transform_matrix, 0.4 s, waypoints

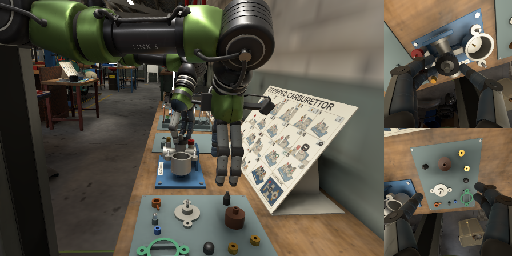R 480 -248 147, 0 0 -100, 0 -100 0, 99, tips 0 -59 145, 12 57 147, -12 57 147. L 410 15 106, 0 0 -100, -45 -89 0, 43, tips 0 30 145, 12 -33 147, -12 -28 146. Base. Camera 388 -641 331, 8 96 -28, 100 -7 6
right matrix: 1.000 0.002 0.003 0.480 0.002 -1.000 0.000 -0.248 0.003 0.000 -1.000 0.147; gripper: 0.099; thumb: 0.000 -0.059 0.145; index: 0.012 0.057 0.147; middle: -0.012 0.057 0.147
left matrix: 0.892 -0.452 -0.005 0.410 -0.452 -0.892 0.005 0.015 -0.007 -0.002 -1.000 0.106; gripper: 0.043; thumb: 0.000 0.030 0.145; index: 0.012 -0.033 0.147; middle: -0.012 -0.028 0.146
base: 0.000 0.000 0.000

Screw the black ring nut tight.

right matrix: 1.000 0.002 0.003 0.480 0.002 -1.000 -0.001 -0.248 0.003 0.001 -1.000 0.147; index: 0.012 0.058 0.146; middle: -0.012 0.058 0.146
left matrix: 0.970 -0.245 -0.002 0.410 -0.245 -0.970 -0.003 0.014 -0.001 0.004 -1.000 0.106; gripper: 0.039; thumb: 0.000 0.028 0.145; index: 0.012 -0.026 0.147
